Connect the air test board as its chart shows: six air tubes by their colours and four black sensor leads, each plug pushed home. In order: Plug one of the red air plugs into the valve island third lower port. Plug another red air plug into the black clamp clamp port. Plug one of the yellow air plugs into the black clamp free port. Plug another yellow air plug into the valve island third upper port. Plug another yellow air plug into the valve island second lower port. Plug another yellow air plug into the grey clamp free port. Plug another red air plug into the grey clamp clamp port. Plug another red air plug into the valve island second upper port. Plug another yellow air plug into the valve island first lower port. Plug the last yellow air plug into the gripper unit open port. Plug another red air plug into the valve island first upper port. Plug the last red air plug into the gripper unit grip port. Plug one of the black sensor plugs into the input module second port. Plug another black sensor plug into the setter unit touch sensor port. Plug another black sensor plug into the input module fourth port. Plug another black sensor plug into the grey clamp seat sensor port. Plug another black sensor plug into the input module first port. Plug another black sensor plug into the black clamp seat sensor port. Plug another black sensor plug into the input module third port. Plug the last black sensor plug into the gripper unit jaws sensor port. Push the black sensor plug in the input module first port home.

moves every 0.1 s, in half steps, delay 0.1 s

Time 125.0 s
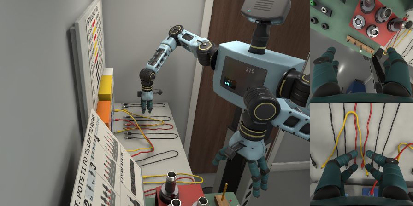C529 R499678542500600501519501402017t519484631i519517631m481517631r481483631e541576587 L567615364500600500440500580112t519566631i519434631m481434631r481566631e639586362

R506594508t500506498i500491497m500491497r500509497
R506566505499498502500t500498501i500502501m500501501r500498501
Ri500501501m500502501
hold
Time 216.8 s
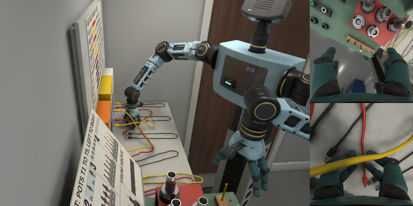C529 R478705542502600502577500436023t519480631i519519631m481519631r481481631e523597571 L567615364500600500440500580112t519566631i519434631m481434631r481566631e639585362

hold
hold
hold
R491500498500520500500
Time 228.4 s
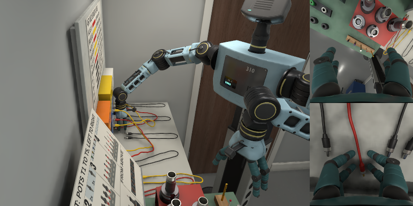C529 R463705537502600501522500402026t519479631i519521632m481521631r481479631e518605562 L567615364500600500440500580112t519566631i519434631m481434631r481566631e639585362

hold
R502504501
R502510501
R502512501
R502512501
R502512501
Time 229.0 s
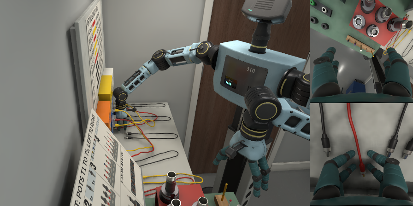C529 R463705537502600500521500402025t519479631i519520631m481520631r481479631e518605561 L567615364500600500440500580112t519566631i519434631m481434631r481566631e639585362

hold
Rt500501500
Ri500501500
Rt499501500m500501501
hold
R502512501r500501501
R502514501
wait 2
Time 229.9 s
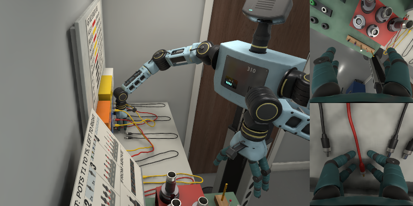C529 R463705537501600500521500402024t518480631i519520631m481520631r481479631e518606561 L567615363500600500440500580112t519566631i519434631m481434631r481566631e639585362

Rt501505500i500495500m500496500r500510500
hold
Rt500505500i500495500r500505500
Rt500505500i500495500m500495500r500506500
Rt500504500i500495500m500495500r500506500
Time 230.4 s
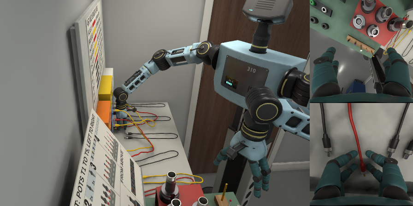C529 R463705537501600501521501402015t519485631i519516631m481518631r481481631e518605561 L567615364500600500440500580112t519566631i519434631m481434631r481566631e639585362

Rr500506500
R501514498t500502500i500497500m500495500
R501510498m500495500
R501504498t500505500i500495500m500495500
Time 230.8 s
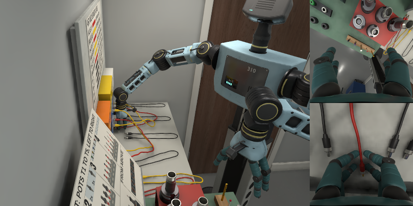C529 R463705537501600501521501402008t519488631i519512631m481516631r481481632e518605561 L567615363500600500440500580112t519566631i519434631m481434631r481566631e639585362

R503500500t500505500i500495500m500495500r500502499
R511494499t500506500i500495500m500495500
R524488503t500506500i500494500m500495500
R541480504t500507499i500493499m500501500
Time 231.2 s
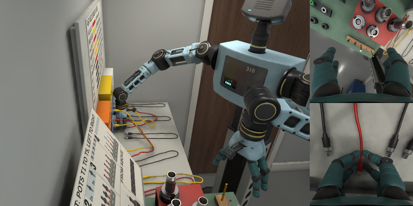C529 R463705537502600501521501402002t519491632i519510632m481511631r481483631e518605562 L566615364500600500440500580112t519566631i519434631m481434631r481566631e639585362

R557472508t500503499i500492499m500501500
R554476508t500508497i500491496m500493498r500506499
R536484505t500513493i500482491m500483493r500514495
Rt500519490i500475485m500476488r500521491
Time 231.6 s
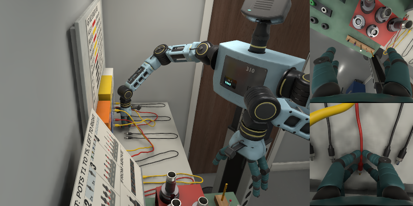C529 R470702538502600501522500402001t519492633i519509633m481511632r481484631e521599569 L567615364500600500440500580112t519566631i519434631m481434631r481566631e639585362

Rt500518491i500476487m500480490r500519492
Rt500514493i500482491m500491496r500508497
Rt500510496i500488495m500497499r500501500
hold
